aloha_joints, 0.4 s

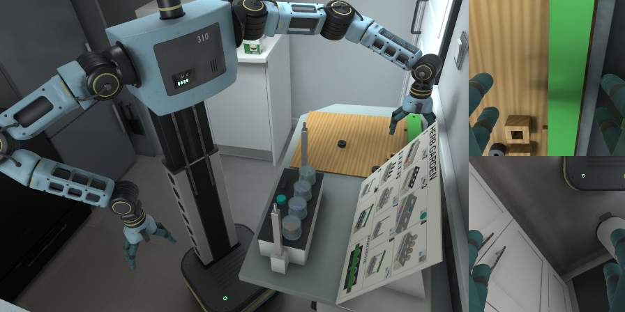R joints -10 83 -50 128 -141 52 149, 212 -319 -6, 0 0 -100, 0 100 0, 112, tips 19 -66 131, 19 66 131, -19 66 131, -19 -66 131. L joints 67 68 -91 55 -84 66 19, 456 570 80, 0 0 -100, 84 54 0, 96, tips 19 56 131, 19 -56 131, -19 -56 131, -19 56 131. Torso joints 906. Base. Camera 874 -361 761, -68 39 -62, 58 80 -14
[1.161, 1.180, -1.593, 0.967, -1.461, 1.154, 0.333, 0.86, 0.019, 0.056, 0.131, 0.019, -0.056, 0.131, -0.019, -0.056, 0.131, -0.019, 0.056, 0.131, -0.175, 1.453, -0.875, 2.230, -2.468, 0.913, 2.601, 1.00, 0.019, -0.066, 0.131, 0.019, 0.066, 0.131, -0.019, 0.066, 0.131, -0.019, -0.066, 0.131, 0.906, 0.000, 0.000, 0.000]

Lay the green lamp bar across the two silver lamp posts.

[1.098, 1.107, -1.592, 0.857, -1.429, 1.096, 0.287, 0.87, 0.019, 0.056, 0.131, 0.019, -0.057, 0.131, -0.019, -0.056, 0.131, -0.019, 0.056, 0.131, -0.175, 1.453, -0.875, 2.230, -2.468, 0.913, 2.601, 1.00, 0.019, -0.066, 0.131, 0.019, 0.066, 0.131, -0.019, 0.066, 0.131, -0.019, -0.066, 0.131, 0.906, 0.000, 0.000, 0.000]
